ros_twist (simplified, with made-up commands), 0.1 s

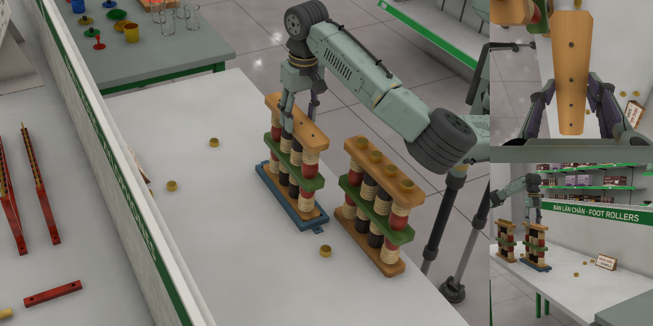R 592 -300 257, -1 0 -100, 98 -20 -1, 53. Base. Camera 1329 485 1021, -46 -61 -64, -80 59 0

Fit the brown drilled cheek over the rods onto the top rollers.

twist: {linear: {x: 0.001, y: 0.000, z: -0.018}, angular: {x: 0.00, y: 0.00, z: 0.00}}
gripper: {position: 0.044}
cmd_vel: {linear: {x: 0.000, y: 0.000}, angular: {z: 0.00}}
